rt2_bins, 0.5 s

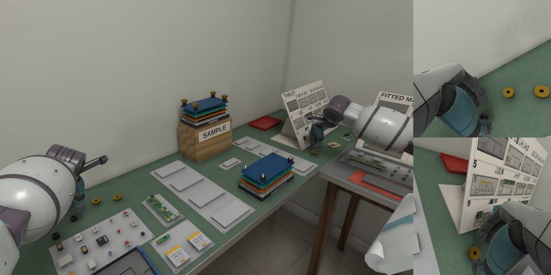R 612 -677 904, -1 0 -100, 64 -77 -1, 44, tips 21 26 153, 33 90 154, 9 90 154. L 934 308 914, 0 -1 -100, -99 -10 0, 34, tips 21 -31 153, 34 -85 155, 9 -85 155. Base. Camera 151 390 1466, 69 -58 -44, -65 -76 -3

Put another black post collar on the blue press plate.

0 128 128 128 128 128 128 160 128 128 128 128 128 128 128 128 128 137 142 122 128 128 132 182 128 128 128 128 128 128 128 128 128 128 128 128
